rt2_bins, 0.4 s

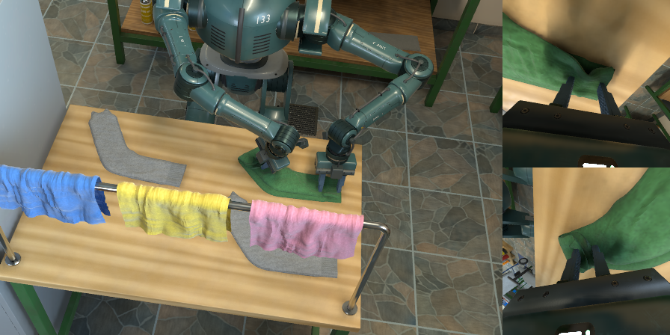R 369 115 828, -32 -26 -91, 70 58 -41, 23. L 424 323 818, 17 2 -99, -12 99 -1, 44. Base. Camera 1472 118 2210, -61 -2 -79, -12 99 7

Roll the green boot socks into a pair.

0 131 131 128 137 118 128 199 128 128 128 128 128 128 153 128 128 128
